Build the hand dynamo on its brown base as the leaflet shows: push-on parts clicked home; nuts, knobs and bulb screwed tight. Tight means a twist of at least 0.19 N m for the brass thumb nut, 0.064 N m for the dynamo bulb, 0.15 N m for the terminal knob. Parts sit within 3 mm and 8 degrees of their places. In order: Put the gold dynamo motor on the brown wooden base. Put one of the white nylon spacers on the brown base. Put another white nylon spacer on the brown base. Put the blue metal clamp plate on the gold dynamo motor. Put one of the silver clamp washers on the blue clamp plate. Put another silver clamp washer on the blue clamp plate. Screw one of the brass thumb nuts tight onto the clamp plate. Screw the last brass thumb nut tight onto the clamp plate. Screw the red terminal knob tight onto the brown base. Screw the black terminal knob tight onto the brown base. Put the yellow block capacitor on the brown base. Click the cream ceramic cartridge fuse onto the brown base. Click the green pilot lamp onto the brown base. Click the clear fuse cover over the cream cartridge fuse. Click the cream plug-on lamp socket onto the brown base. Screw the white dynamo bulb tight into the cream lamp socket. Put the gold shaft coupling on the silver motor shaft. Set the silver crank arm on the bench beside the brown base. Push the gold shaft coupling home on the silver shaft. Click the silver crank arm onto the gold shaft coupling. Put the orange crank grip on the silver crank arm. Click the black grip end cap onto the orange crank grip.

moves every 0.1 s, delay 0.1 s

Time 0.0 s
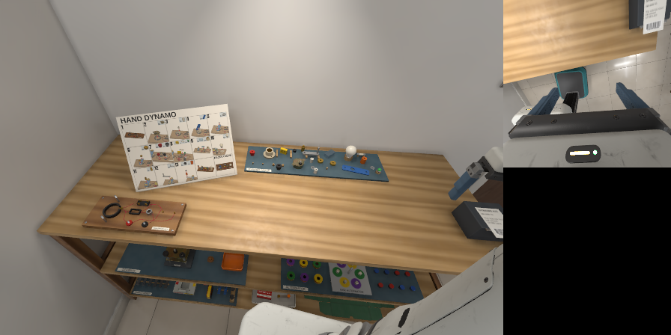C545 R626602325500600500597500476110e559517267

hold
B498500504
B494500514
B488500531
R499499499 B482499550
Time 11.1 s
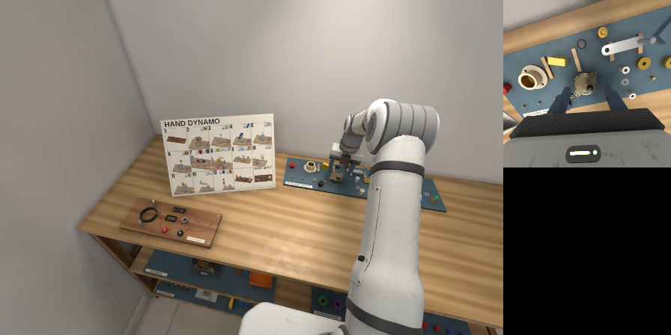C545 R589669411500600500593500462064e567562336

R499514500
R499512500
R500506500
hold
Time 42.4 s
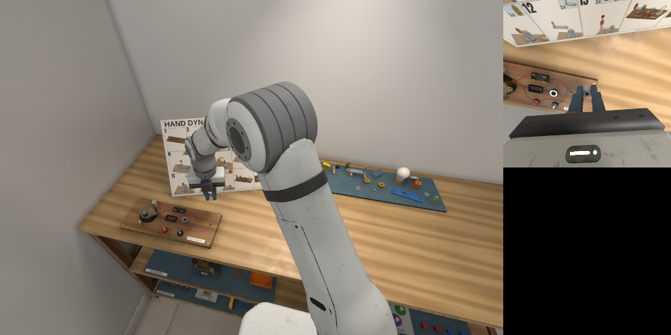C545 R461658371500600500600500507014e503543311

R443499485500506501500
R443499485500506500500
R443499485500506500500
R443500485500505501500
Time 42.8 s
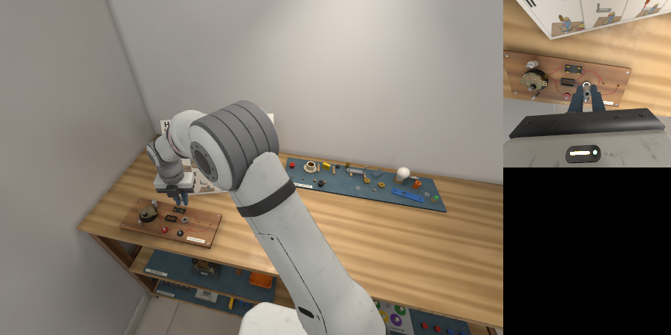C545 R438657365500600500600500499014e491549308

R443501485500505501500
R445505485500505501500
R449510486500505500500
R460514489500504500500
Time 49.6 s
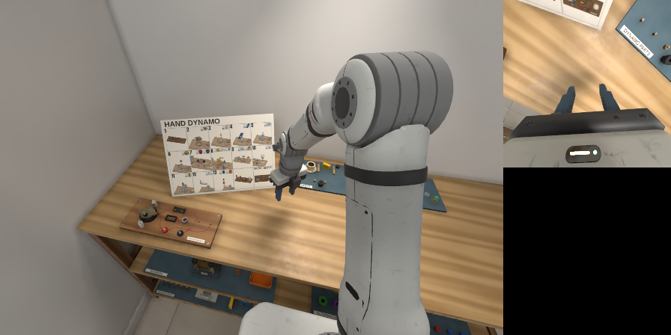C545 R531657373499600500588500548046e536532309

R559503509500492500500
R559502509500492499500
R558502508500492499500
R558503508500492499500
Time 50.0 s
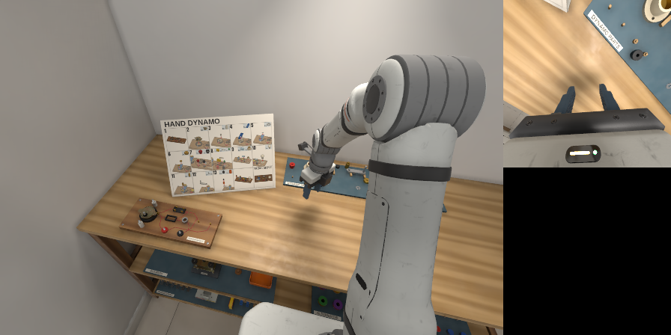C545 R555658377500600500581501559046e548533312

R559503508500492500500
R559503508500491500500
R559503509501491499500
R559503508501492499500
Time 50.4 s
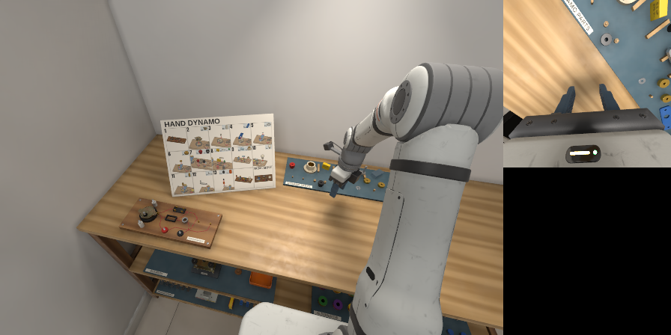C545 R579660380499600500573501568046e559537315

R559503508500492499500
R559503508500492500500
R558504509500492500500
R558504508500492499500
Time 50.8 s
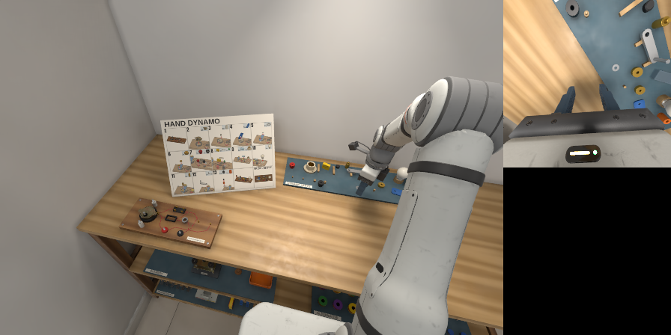C545 R603661383499600500565501576046e571543318

R559504508500492499500
R559504508500492499500
R559506508501492500500
R558507508501491500500
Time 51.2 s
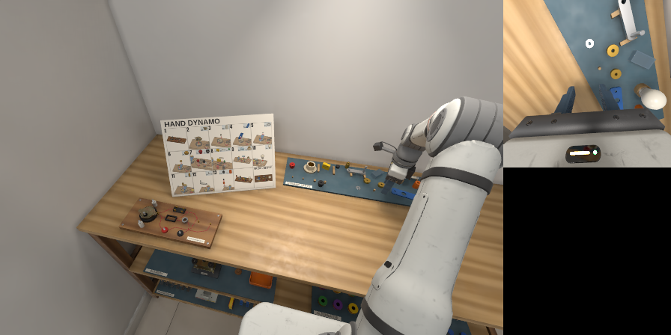C545 R627663386500600499556501583046e584552321

R556509508500492500500
R553512507500493499500
R542515506500494499500
R527516504
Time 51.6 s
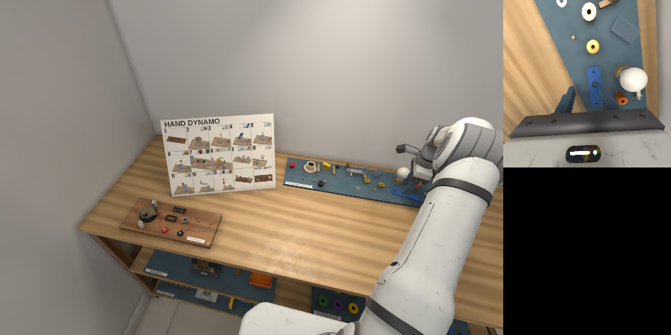C545 R649667389499600500546501589046e596567323

R513512502500498499500
R504506501
hold
hold
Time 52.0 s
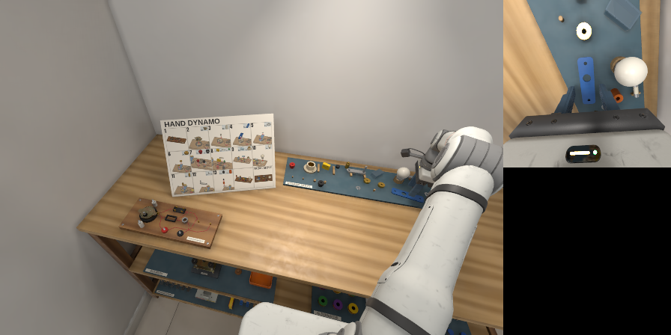C545 R654671390500600500544500590046e601574325

hold
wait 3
R500505500
R500510500
R500515500
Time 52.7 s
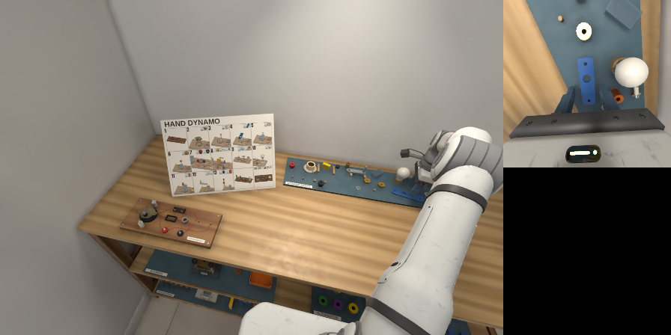C545 R654672390500600500544500590046e601574325

R500515500
R500513500
R500511500
hold
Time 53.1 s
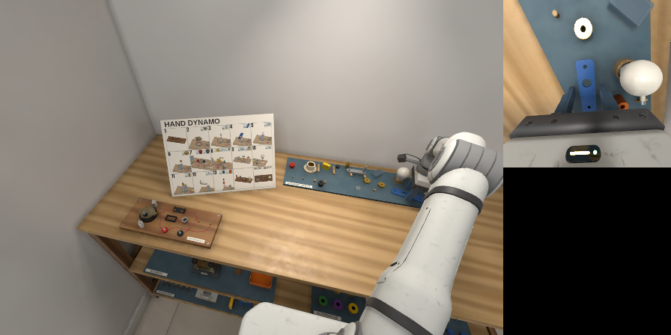C545 R654678390500600500544500590046e602578326

hold
hold
R500500500500500500460
R500500500500500500460
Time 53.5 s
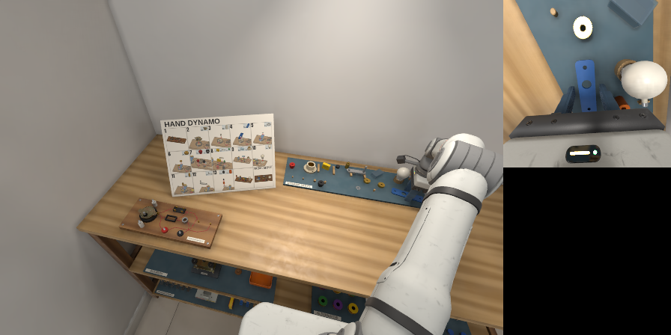C545 R654679390500600500544500590046e602579326

R500500500500500501460
R500500499500500501465
hold
hold
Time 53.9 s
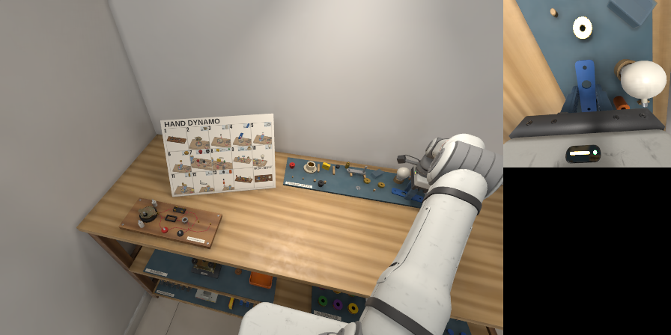C545 R654679390500600500544500590031e602579326

R500496500
R499487500500500500500
R491478499501498500500
R475473497500495500500
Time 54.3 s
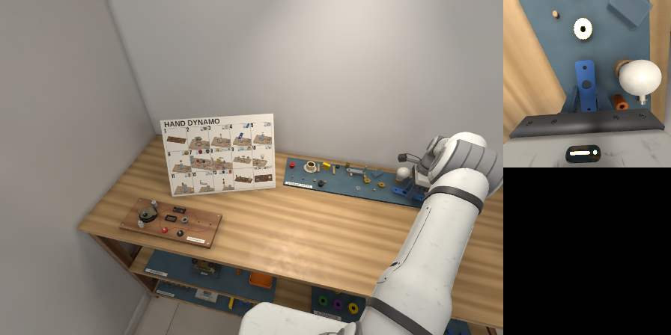C545 R654676390500600500544500590031e602578326

R459475496500492500500
R448481495500489500500
R443487494500488500500
R441491494500488500500
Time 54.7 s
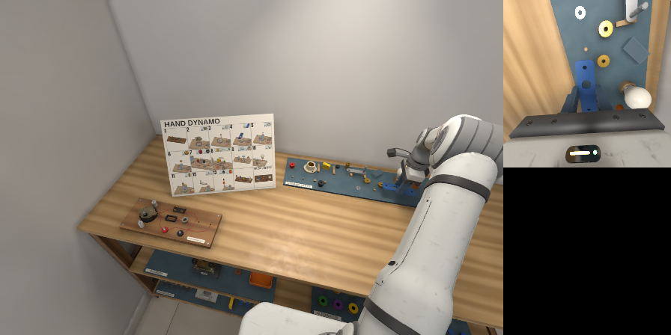C545 R637667389500600500532500595031e593563324

R441493494500488500500
R441494494500488500500
R441495494500488501500
R441495494499488501500
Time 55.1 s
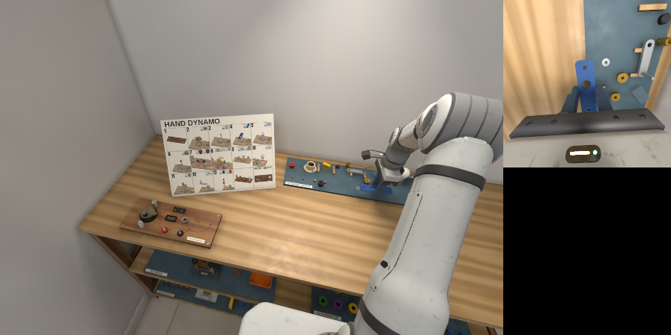C545 R613665386501600501516499599031e580551321

R441496494499488501500
R441496494500487500500
R441496494500487500500
R441496494500488500500
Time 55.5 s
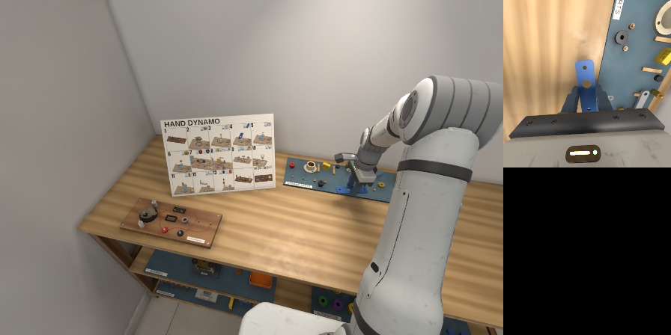C545 R589663384501600500498500600031e568543319

R441496494500488501500
R441497494500488501500
R441496494500488500500
R441497494500488500500
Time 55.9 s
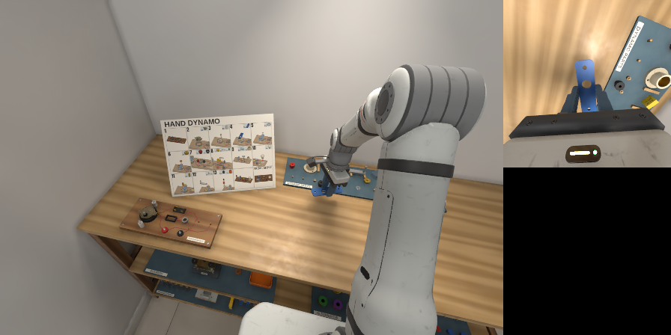C545 R565662382500600500481500598031e555538317

R441496494500488500500
R441497494500488501500
R441497495500488501500
R441497494500488501500
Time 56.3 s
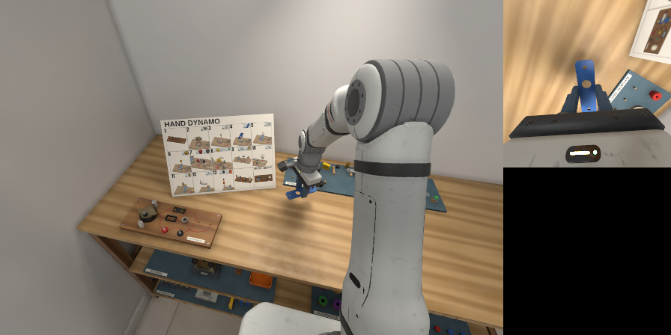C545 R541661379501600501465500594031e543536315

R441497494500487500500
R440497493500487500500
R440498494500488500500
R441498494500488501500
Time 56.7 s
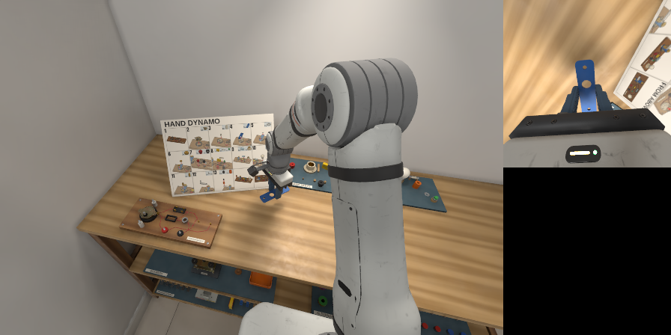C545 R517660377501600501449500586031e532535313

R441498494500488501500
R441497494500488501500
R441497494500488500500
R441498494500488500500
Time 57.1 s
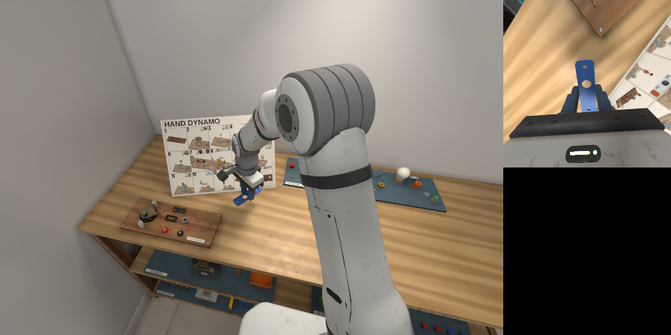C545 R493659375500600501435500576031e520537312

R441498494500488500500
R441498495500488501500
R441498494500488501500
R441499494500487501500
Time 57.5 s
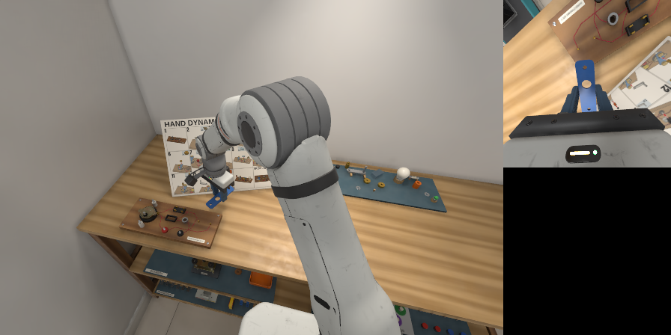C545 R469658373501600501423500564031e508541311

R441499494500487500500
R441499494500488500500
R441499494500488500500
R441500494500488501500
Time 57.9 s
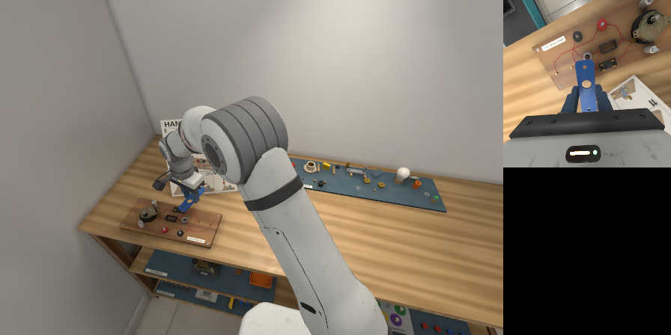C545 R445657370501600501413500549031e496547311

R441501494500488501500
R441503494500488500500
R443506494500488500500
R447511495500489501500
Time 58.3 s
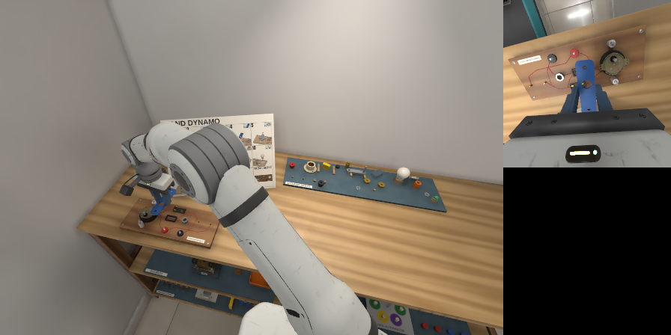C545 R421658368501600501406501534031e483558311

R459514496500492501500
R475516497500495501500
R488513499500497500500
hold
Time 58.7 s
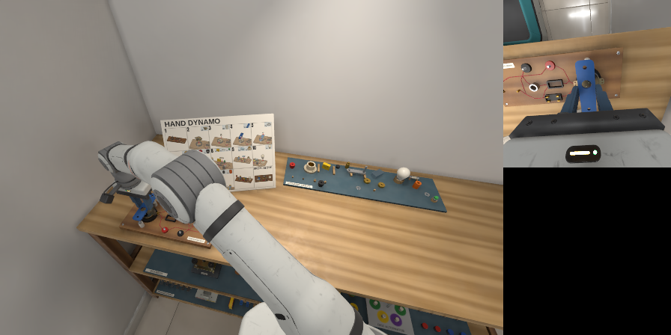C545 R406664366500600501403500524031e474571311

hold
hold
hold
R500500500
hold
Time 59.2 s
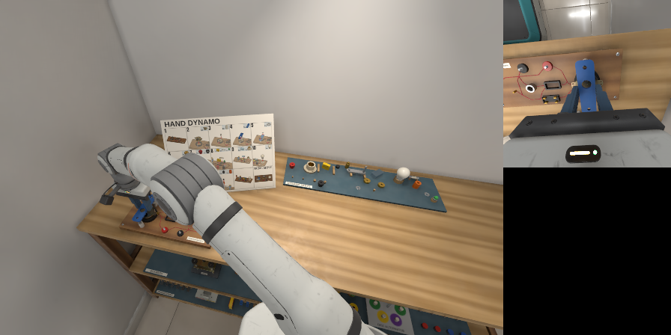C545 R405665366501600501403500523031e472573311

hold
R500502499
R500505499
R500506499
R500506500
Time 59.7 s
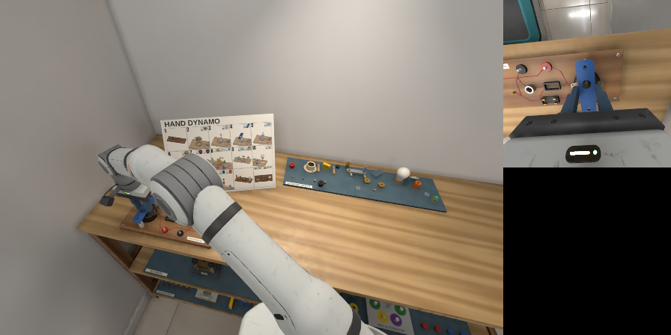C545 R405666366501600501403500523031e472574311

R500506500
R501508500
R500509500
R500509500
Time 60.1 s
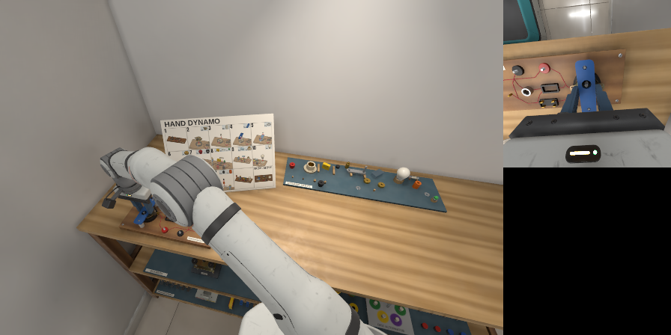C545 R406669366501600501403500523031e472575312

R500506500
hold
hold
hold
R500500500500500500510
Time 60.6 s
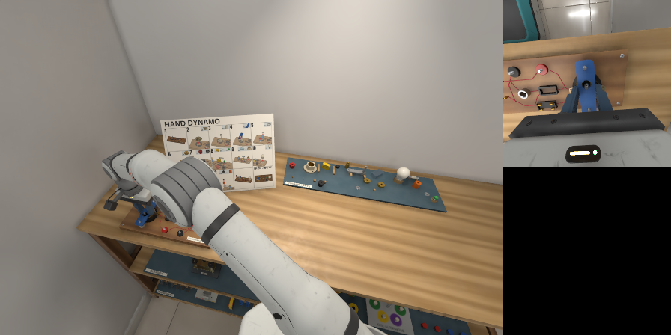C545 R405671366500600501403500523031e471576312

R500500500500500500508
hold
hold
R500499500
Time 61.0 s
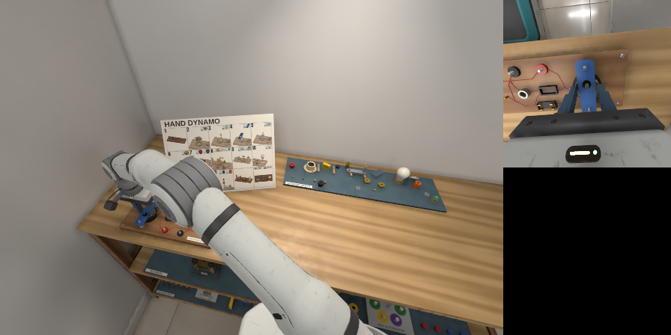C545 R405671366500600501403500523039e471576312

R501491500
R503481500500501500500
R516473501500504500500
R531471503500507500500
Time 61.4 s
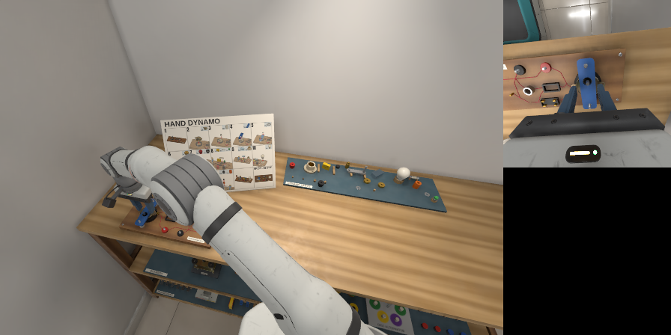C545 R406666366500600501403500524039e472574312

R546476505500510500500
R554484506500511500500
R558491506500512500500
R558494506500512500500
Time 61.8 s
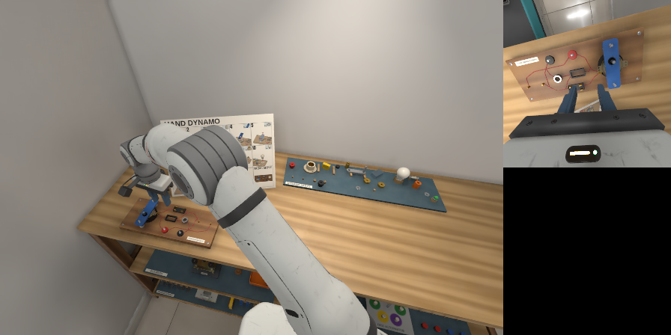C545 R425658368500600501407500537039e483559311

R559496505500512500500
R558498505500512499500
R559499505500513499500
R559500506499513500500
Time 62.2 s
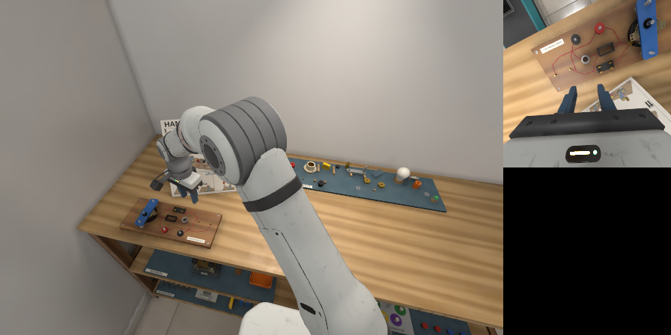C545 R449657370500600501415500553039e496547310

R559500506500512500500
R558500506500512500500
R558500505500512499500
R558500505500513499500
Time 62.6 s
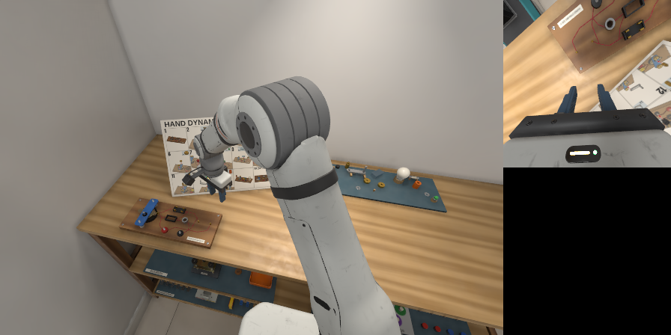C545 R473657373500600501426499567039e508540311

R558500506500513499500
R558500506500512500500
R559501506500512500500
R559501506500512500500
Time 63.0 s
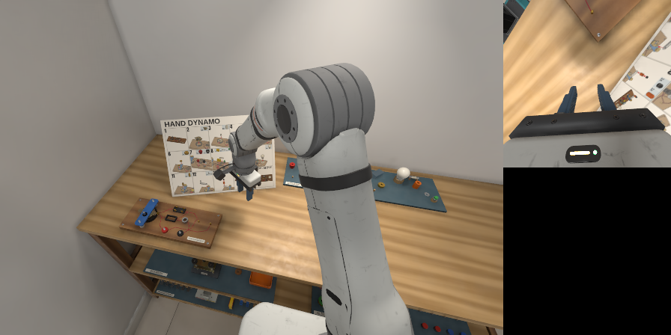C545 R496657375500600501438499579039e520536311

R558501505500512499500
R558502505500513499500
R558502506500513500500
R559501506500512500500
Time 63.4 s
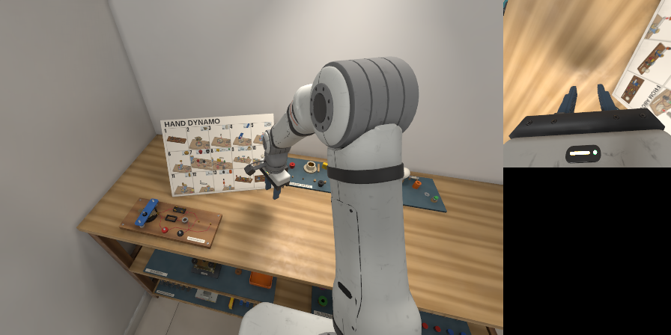C545 R520658377500600500453500589039e531534312

R559501505500512499500
R558501505500512499500
R558502506500513500500
R558502506500513500500
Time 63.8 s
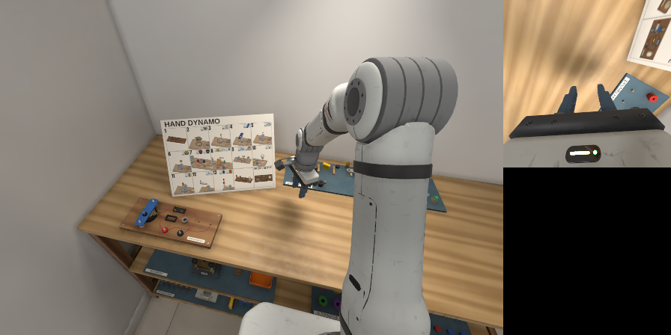C545 R544659379500600500469500595039e542535313

R559502505500512499500
R558502505500512499500
R558502506500512499500
R558502506500513500500
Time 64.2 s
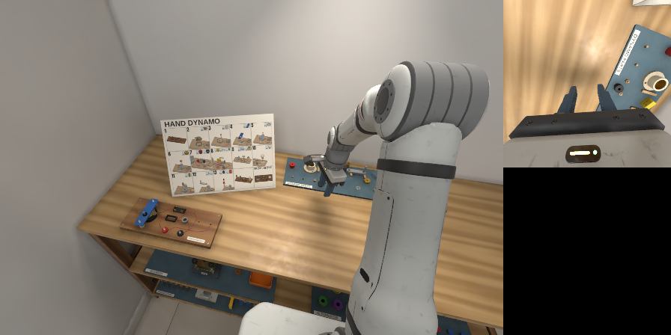C545 R568660381500600500487500599039e554537315

R559502506500512500500
R559502505500512500500
R559502505500512499500
R558502505500513499500
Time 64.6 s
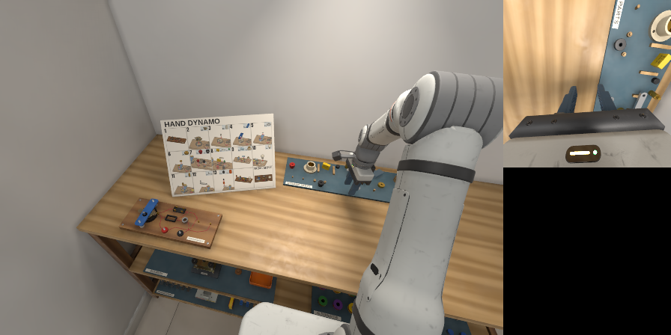C545 R592660384499600500504500600039e566541317

R558502506500513499500
R558503506500512500500
R558503506500512500500
R558503505500512500500
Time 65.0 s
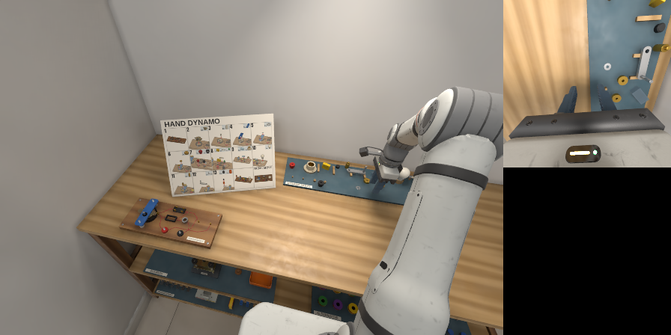C545 R615661386499600500521500598039e578548320

R558503505500513499500
R558504506500513499500
R558504506500513499500
R558505505501512500500
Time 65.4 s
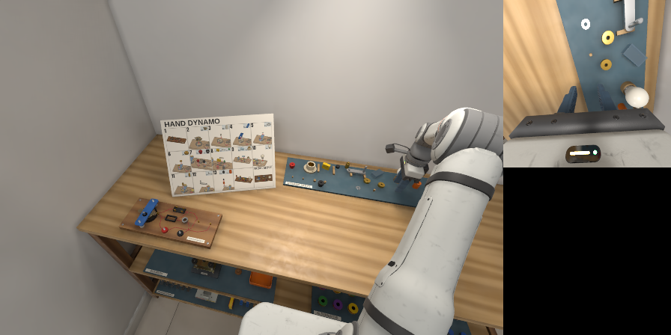C545 R639663388500600500539500592039e590558322

R558506505501512500500
R558507505500512499500
R554510506500511499500
R548513505500510499500
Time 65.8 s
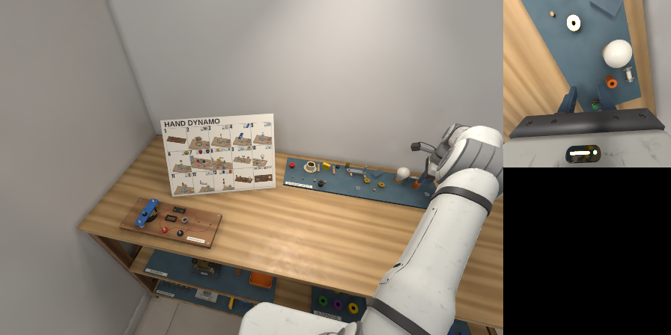C545 R662665390500600500554500584039e603575324

R534515503500507500500
R519514502500504500500
R508508502501502499500
hold
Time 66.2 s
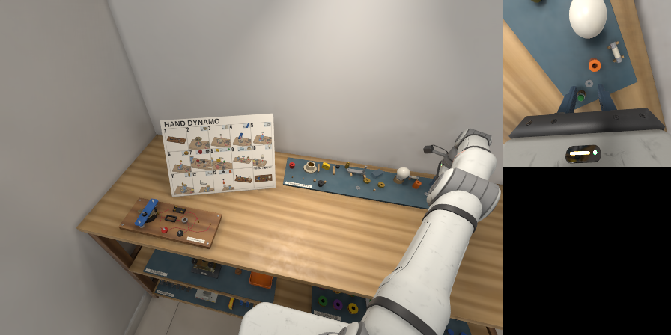C545 R674671391499600499561501579039e611597325

hold
hold
hold
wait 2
R500500500500500500494
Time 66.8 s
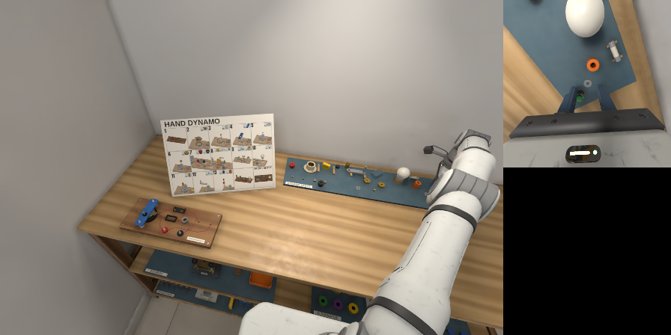C545 R675671391500600500561500579039e611597325

hold
hold
hold
R500502500
R500507501
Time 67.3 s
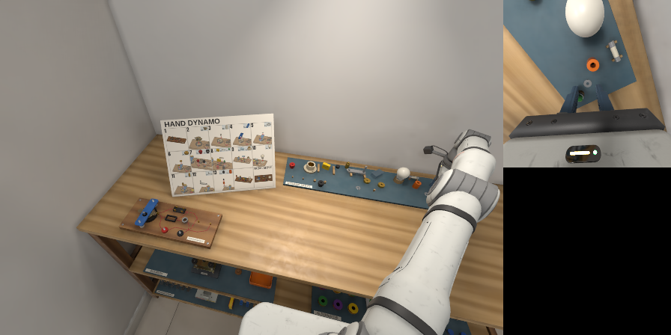C545 R675671391500600500561500579033e611597325

R500512501
R500516501
R500515500
R500513500
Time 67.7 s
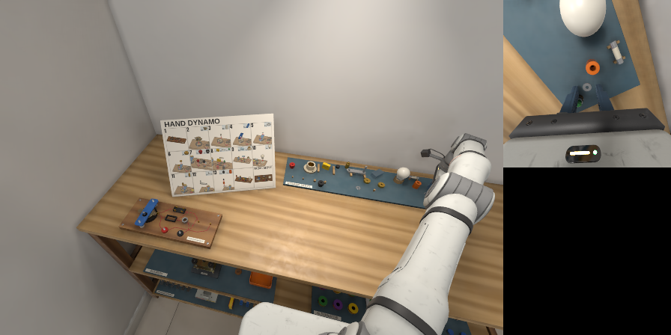C545 R675676392500600500561500579033e612600326

R500508500
R500504500
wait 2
R501502500500500500493
hold
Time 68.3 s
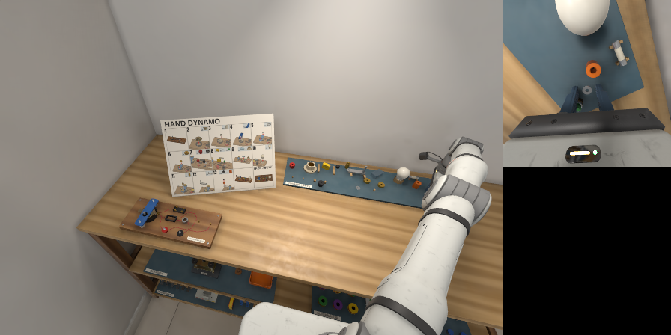C545 R675679392500600500561500579033e612603326

hold
R500502500500500500493
hold
R500502500500500500493
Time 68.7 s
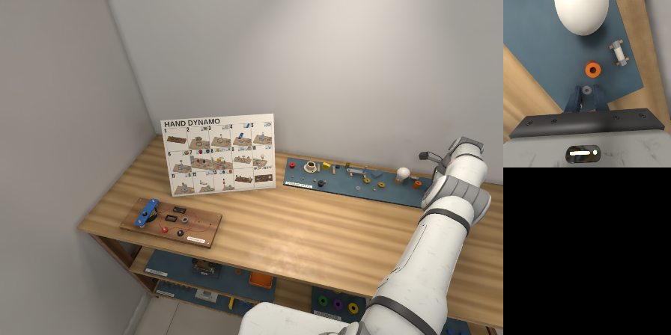C545 R675679392500600500561500579022e612603326

hold
R500502500500500500493
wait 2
R500498500
R498490499
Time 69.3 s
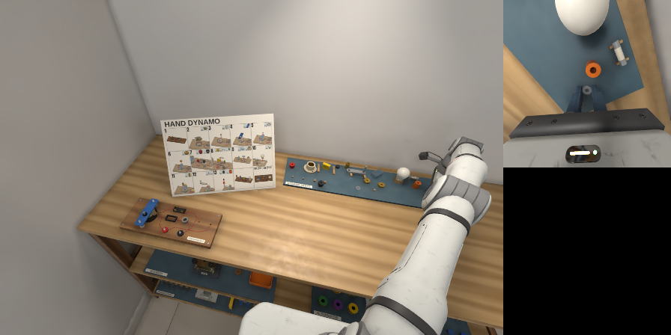C545 R675679392500600500561500579018e612603326

R489481498
R474474495
R459475492500501500500
R449479490
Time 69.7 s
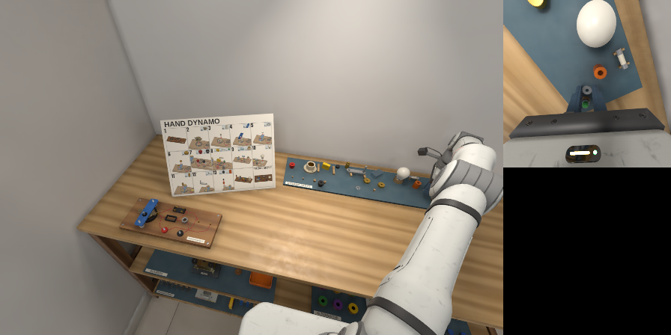C545 R668672391500600500561499579018e609590325

R444484490
R443488490499501501500
R443491491
R443492491499502501500
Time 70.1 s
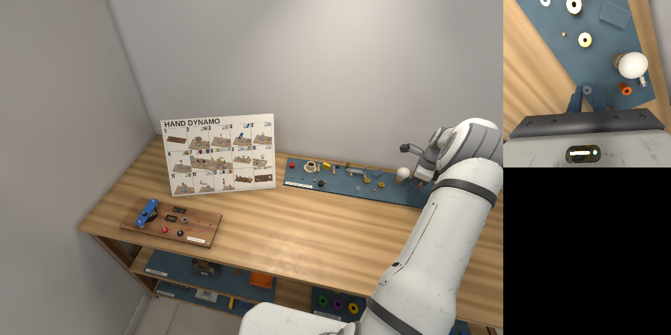C545 R646666387500600500563499578018e597566322

R443493492
R443493492500501500500
R443494493500501500500
R442494494
